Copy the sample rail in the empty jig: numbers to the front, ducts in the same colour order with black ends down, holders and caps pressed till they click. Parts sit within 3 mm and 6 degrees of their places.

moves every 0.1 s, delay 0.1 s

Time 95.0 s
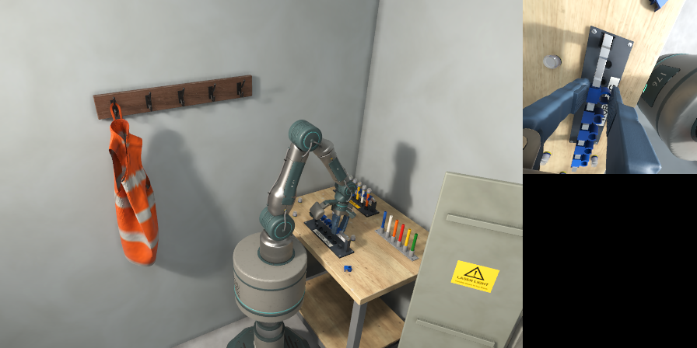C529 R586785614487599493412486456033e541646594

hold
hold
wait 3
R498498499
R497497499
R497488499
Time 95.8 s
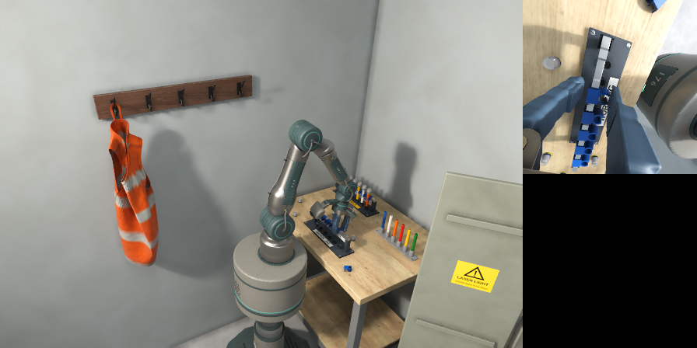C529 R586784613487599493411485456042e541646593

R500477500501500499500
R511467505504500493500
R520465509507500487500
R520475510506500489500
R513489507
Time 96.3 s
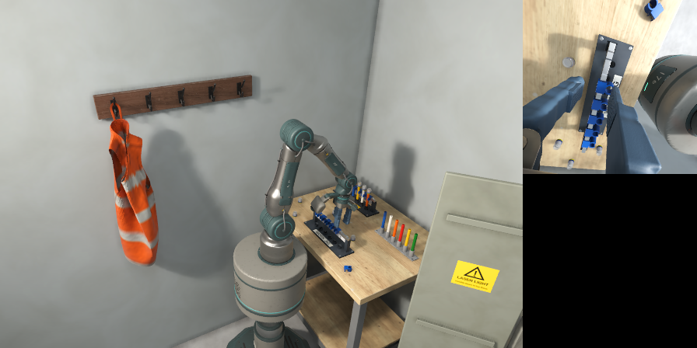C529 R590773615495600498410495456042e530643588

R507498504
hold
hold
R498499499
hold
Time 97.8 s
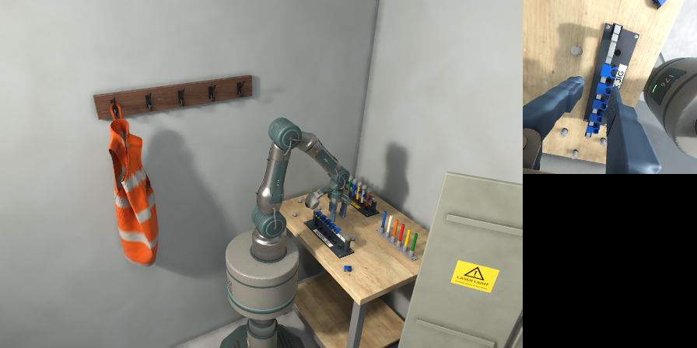C529 R585771621499600500410499456042e520643592

hold
hold
R500495491500501500505
R501492481500503500500
R503498462499507500500
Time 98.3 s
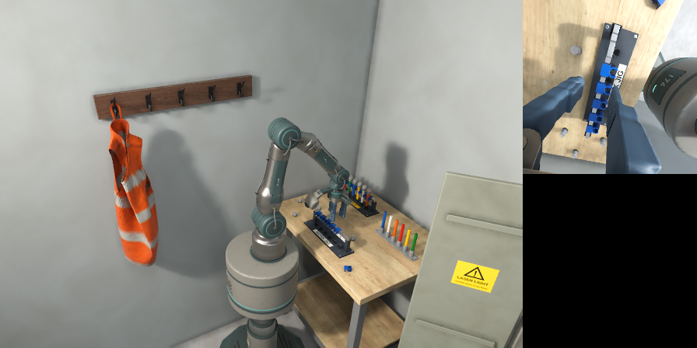C529 R585770620499600500410500456042e520643591

R505509447497512500500
R506519439496516499500
R506523438496518499500
R505526438495519499500
R505528439495519499500
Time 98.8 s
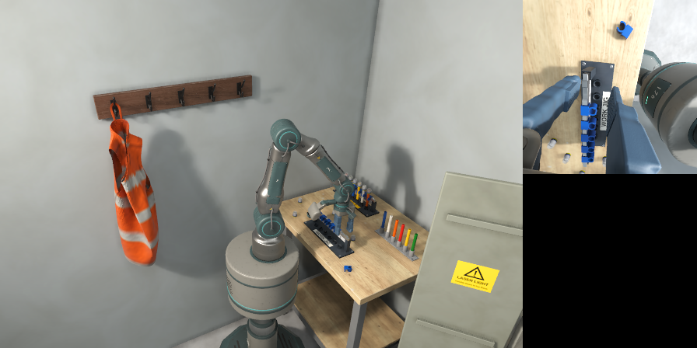C529 R588775596500600497403499476047e522643588

R505530444495516499500
R504531452496513499500
R503529468497508499500
R501524483498504499500
R500514494
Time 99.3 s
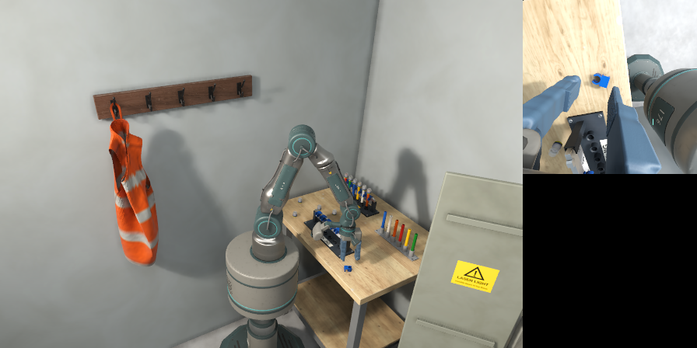C529 R590790571499600493400499501047e538647582

R499505498
hold
hold
hold
hold
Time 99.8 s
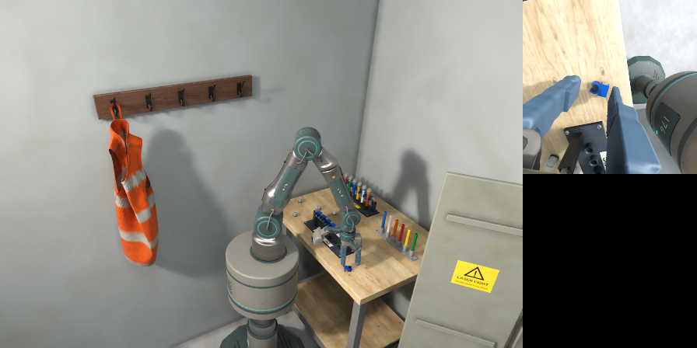C529 R591794569500600491400500502047e542648581

hold
R499499501
hold
R498499501
R498499501
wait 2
R499505502
R500511503500501499500
R500516503
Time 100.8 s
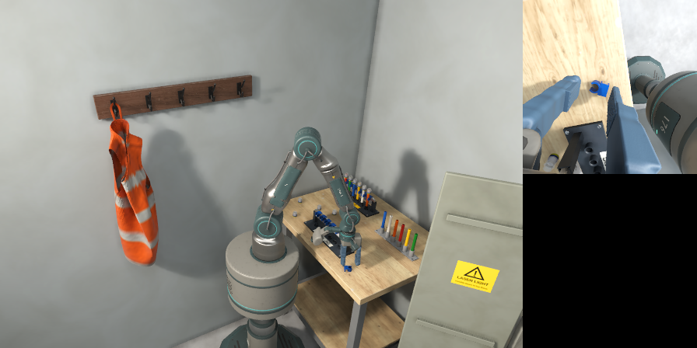C529 R591795569500600491400500502047e543649581

R499517501
R499514500500500500500
R499509500
R499503501
hold
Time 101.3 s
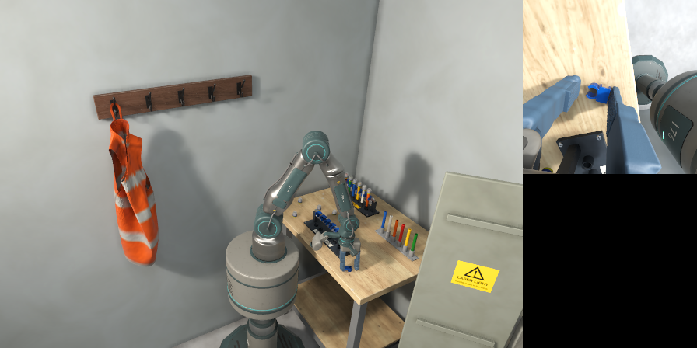C529 R591802570500600491400500503047e551652580

hold
R499499500500500500460
R499499500500500500460
R499499500500500500460
R499499500500500500460
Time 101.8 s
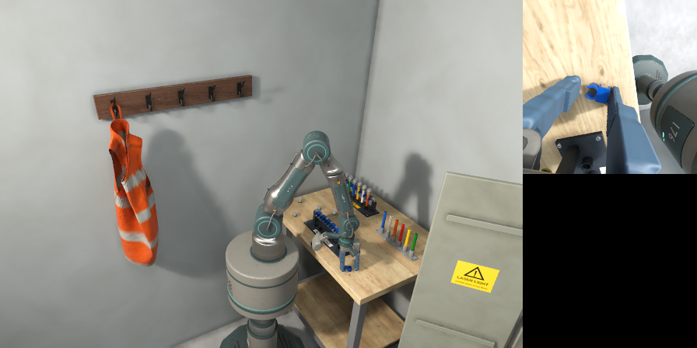C529 R591803570500600491400500503041e551652580

hold
hold
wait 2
R499490501500503499500
R500480503500507499500
R500472507501520499500
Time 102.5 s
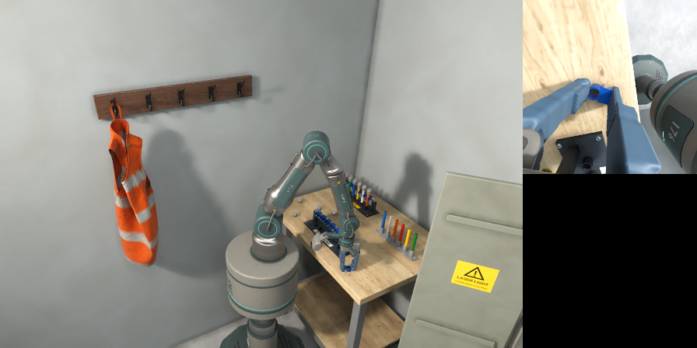C529 R591802570500600491400500504032e550652580

R501472512502532498500
R502475515503539498500
R502478517503540498500
R502481518503541498500
R502484518503541499500
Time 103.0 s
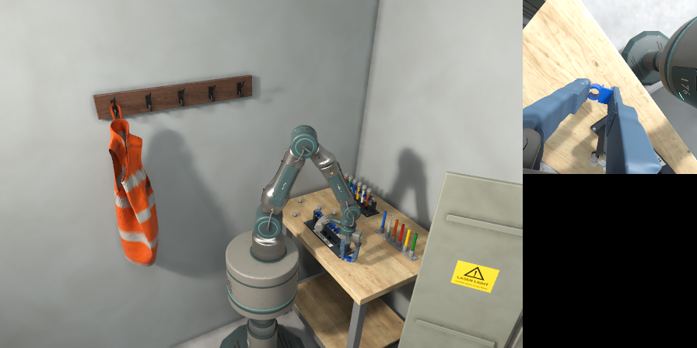C529 R592789576499600494416502554032e538647583

R502486519503541499500
R502487519502541499500
R503487519502541500500
R502488519503541500500
R503489519503541500500
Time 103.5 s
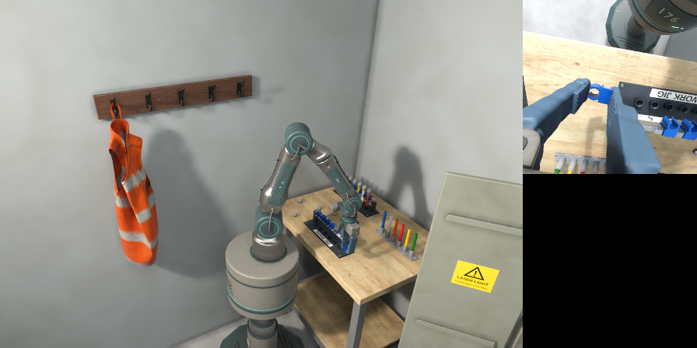C529 R593782585498600498474501596032e533645585

R502489519502541500500
R503489520502540501500
R503490522502540502500
R503490523502541502500
R503490524502541502500
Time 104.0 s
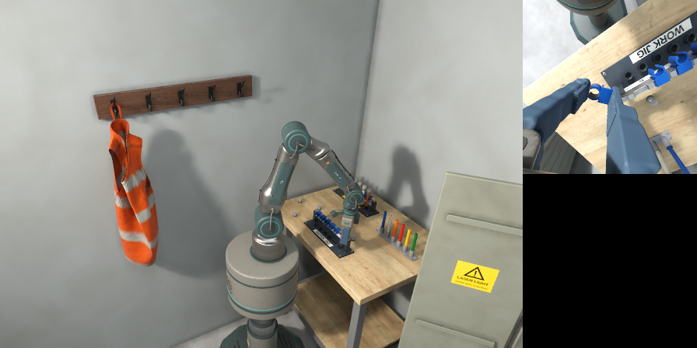C529 R595777595497600503544499590032e531645587

R503491526502539503500
R504494527502535503500
R504503523501523502500
R502511515500511501500
R500511507
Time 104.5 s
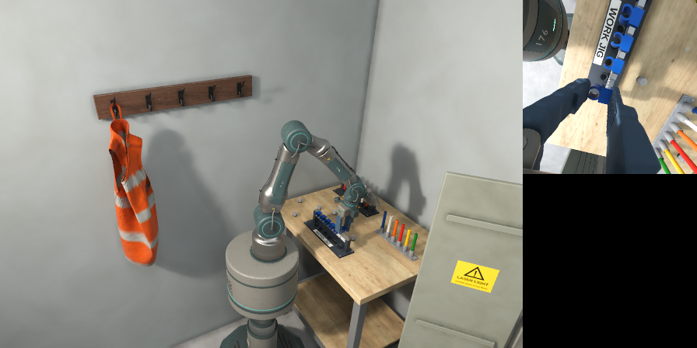C529 R597775607495600507588501548032e532645590

R499505502501501499500
hold
hold
hold
hold
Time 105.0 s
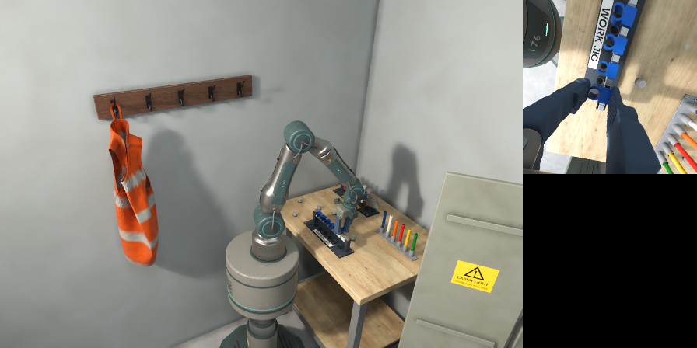C529 R597778609496600508589500545032e535646591

hold
R500500499500500501500
R501502498
R501503498
R500503499
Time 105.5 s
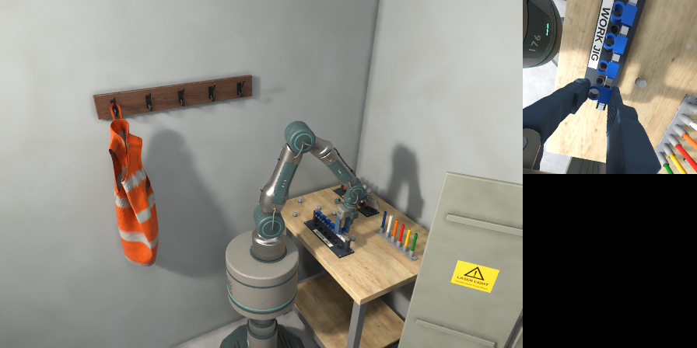C529 R598779609495600508589501545032e536646591

R499505500
R499508500
R499511500
R500511500
R499510500
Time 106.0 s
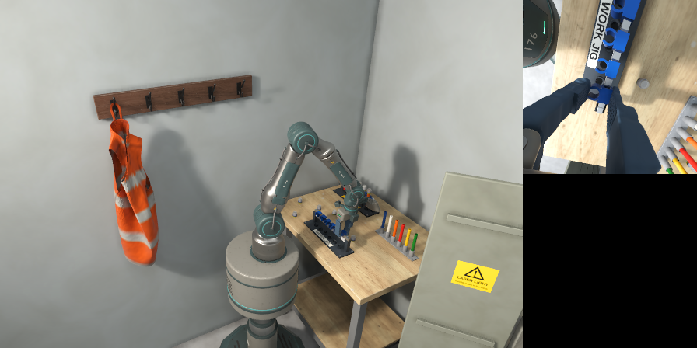C529 R598783609495600508589501545032e539647592

R499509500
R498509500
R499511501
R498512501
hold
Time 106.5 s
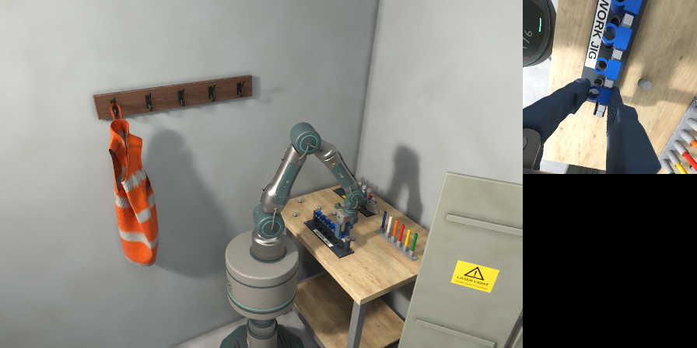C529 R598785609495600508589501545032e542648592

R498507500
R499501500
R499497500
R499493500
hold
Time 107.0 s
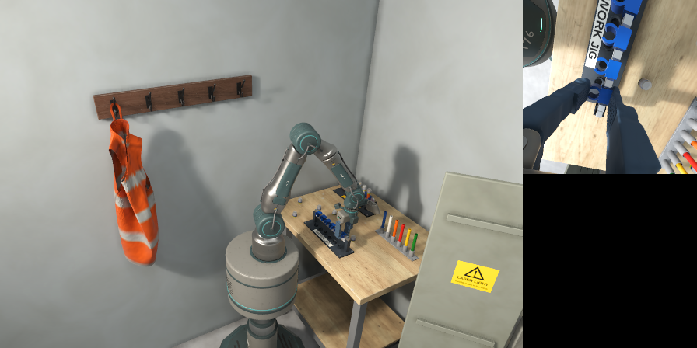C529 R598785609495600508589501545032e541648592

hold
hold
hold
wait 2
R499505500
R499511500
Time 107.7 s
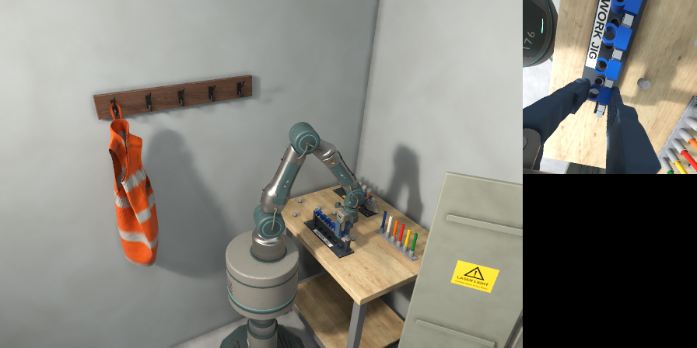C529 R598784609495600508589501545032e540648592

R499506500
R499499500500500500510
R499498500
hold
hold
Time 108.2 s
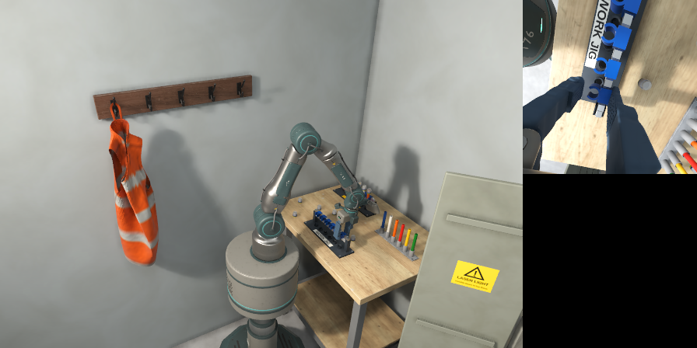C529 R598785609495600507589501545043e541648592

hold
hold
R500498501
R501497501
R501488501
R502478500500498500485
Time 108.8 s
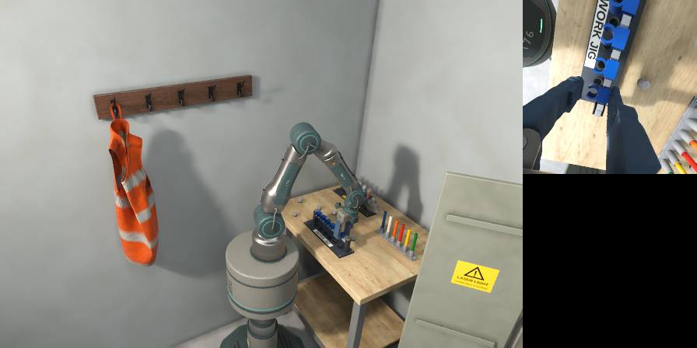C529 R598784609495600508589501545043e541648592

R512472500501486498500
R524473500501472497500
R530479500500462497500
R530485500500459497500
R528489500501459496500
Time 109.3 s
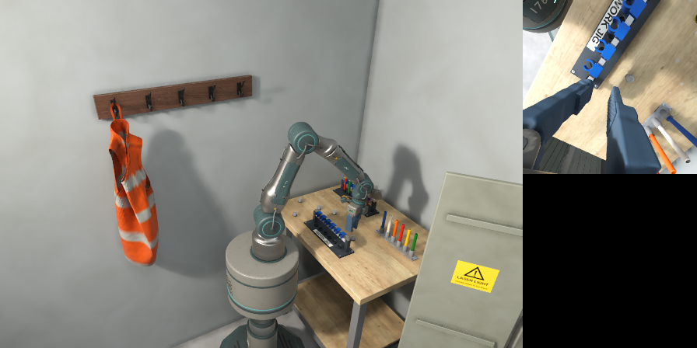C529 R608773609495600506564498577028e539647591

R527490499501460496500
R525491499500460496500
R525492500500459497500
R524493500500459497500
R524493500500459497500
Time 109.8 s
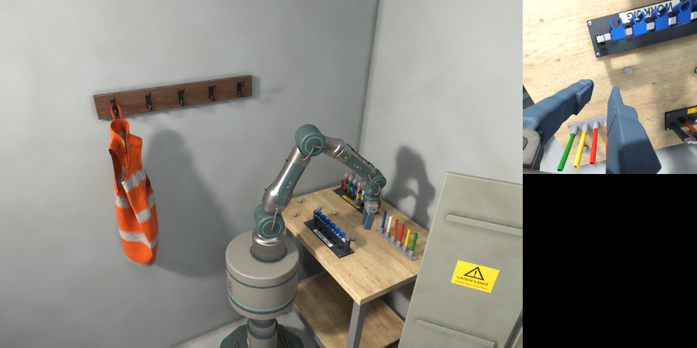C529 R622768610497600505498495600028e546650592

R523493500500459497500
R523493500500459497500
R523494500499460498500
R524494500499460498500
R524494500499459498500
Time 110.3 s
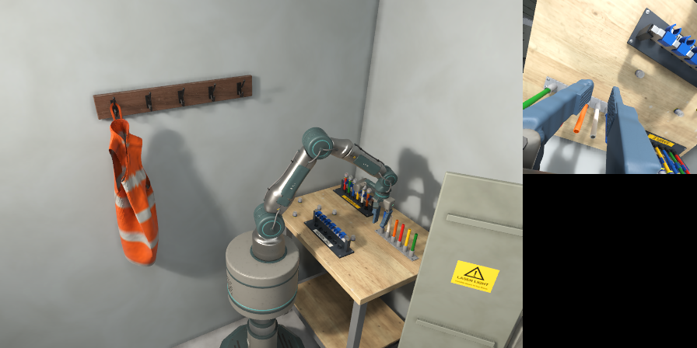C529 R635766610498600503432496574028e553654593

R524494500500459498500
R525494500500459498500
R527495500499459498500
R528495500499459498500
R530496500499460498500
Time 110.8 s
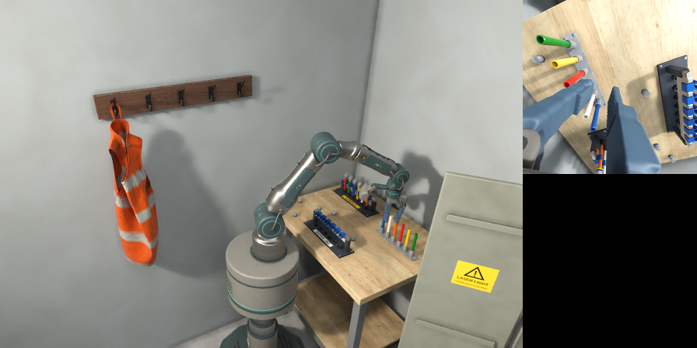C529 R648763610499600502401498510028e562659594

R532498500499461498500
R532501500499465498500
R525507500499477499500
R516512499499489499500
R507510500
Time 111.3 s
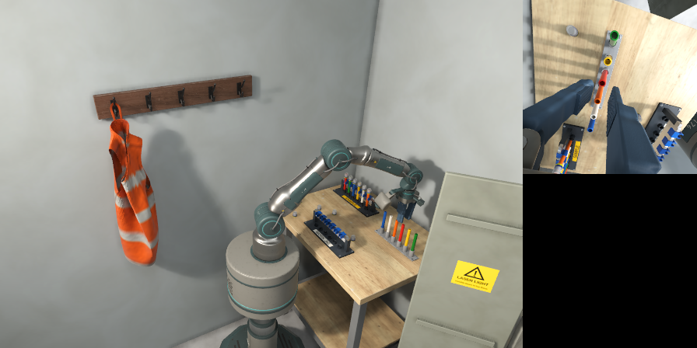C529 R663765610499600500410499456028e574668596

R501504500500499499500
hold
R498499500
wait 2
R500505499
R501511498500501500500
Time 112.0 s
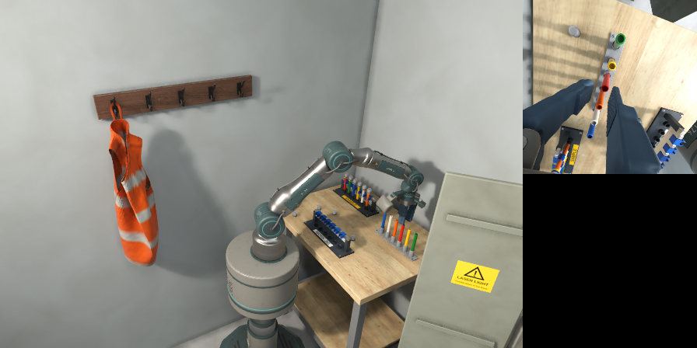C529 R664767610500600500411500454028e576670596

R501517498
R500518500
R498514500
R498510500
hold
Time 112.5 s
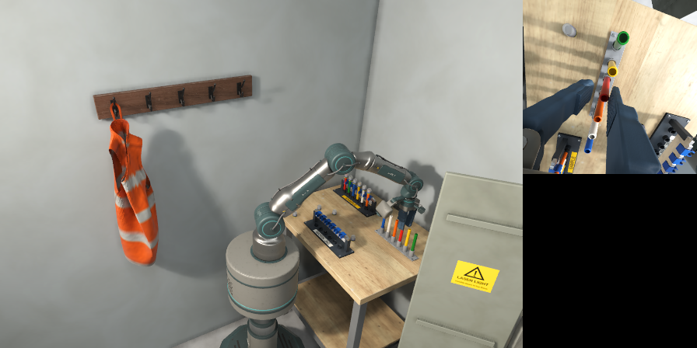C529 R665775610500600500411500455028e578673596

R499501500
hold
R499498501500500500482
hold
hold
hold
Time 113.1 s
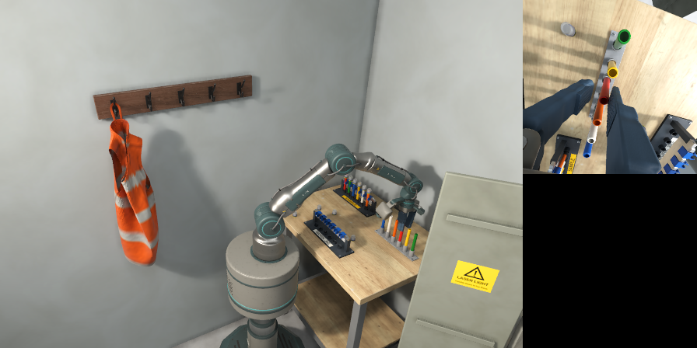C529 R665776610500600500411500455027e579673596

hold
hold
R499499500500500499496
hold
hold
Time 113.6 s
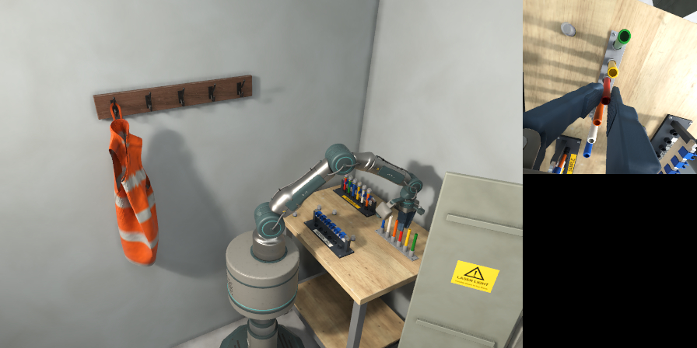C529 R665776610500600500411500455013e579673596

hold
R499489500
R498476500
R494457502
R487447505
R473447511
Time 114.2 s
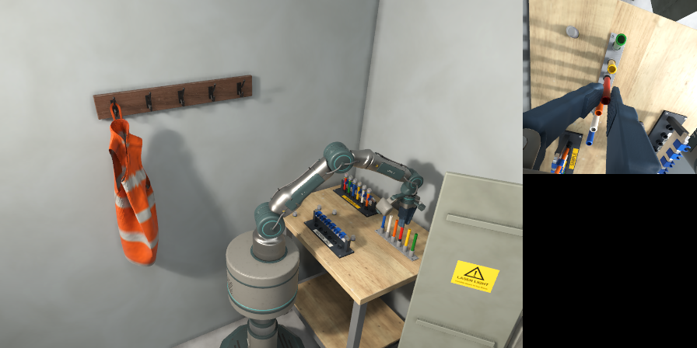C529 R665768610501600500411501455013e576670596

R459457518
R448470523
R443480525
R440489526
R439493527
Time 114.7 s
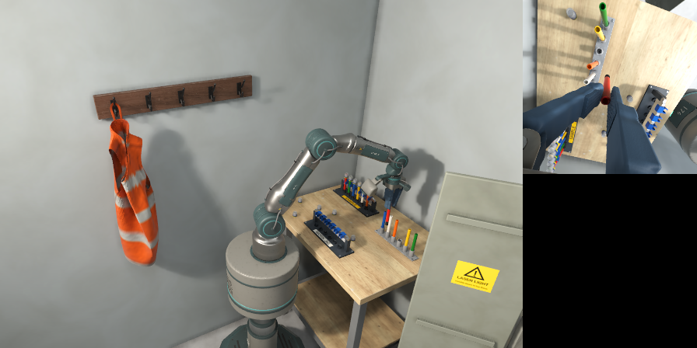C529 R645749618502600500411501455013e555655597

R439496527
R439497526
R439497526
R439496526
R439497527
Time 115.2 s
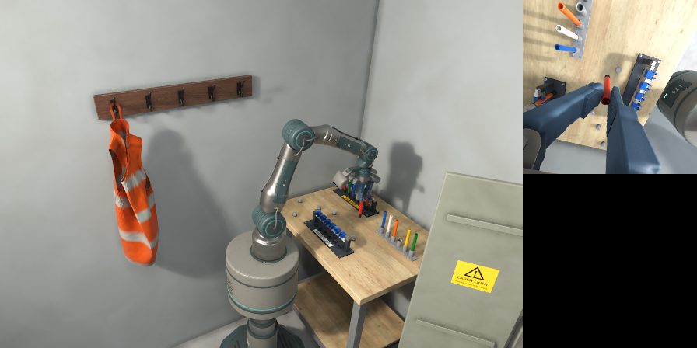C529 R614747631502600500411501455013e532646597

R439498527
R439499527
R439500526
R442504524501500502500
R448509522
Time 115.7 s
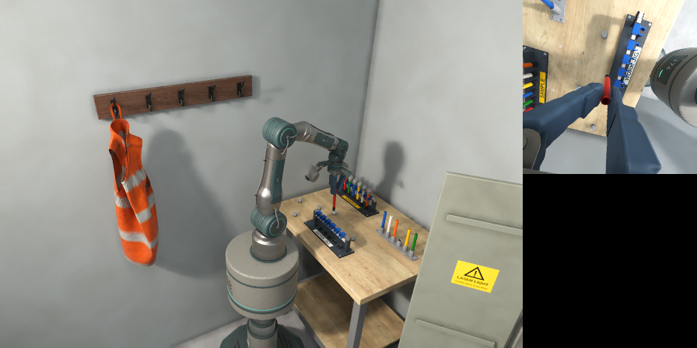C529 R584746644502600499411502455013e514642592

R464514515
R480516509
R492512503
R497506501
hold
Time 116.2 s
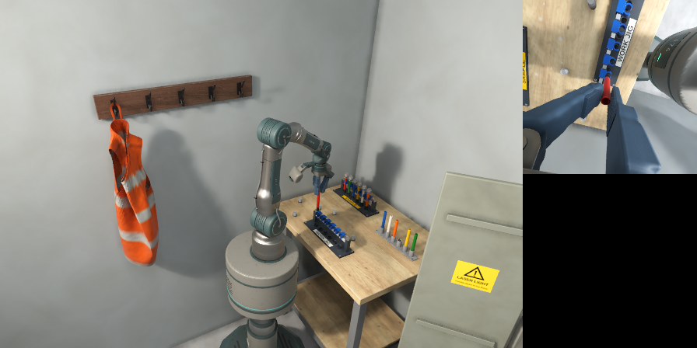C529 R568752650500600500411500455013e511642590

hold
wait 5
R499499498
R499499497
hold
hold
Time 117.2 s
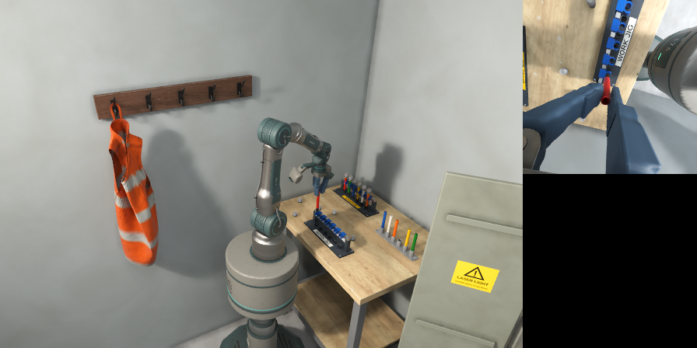C529 R568753650500600500411500455013e511642590

hold
R500500498499500501500
R501501497
R501502497500500501500
R500503498
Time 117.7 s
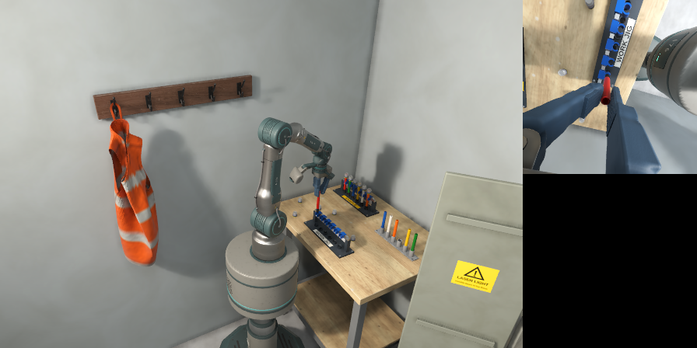C529 R569753649499600499411499455013e511642591

R499505499
R499508499
R499514499
R499519499
R499524499
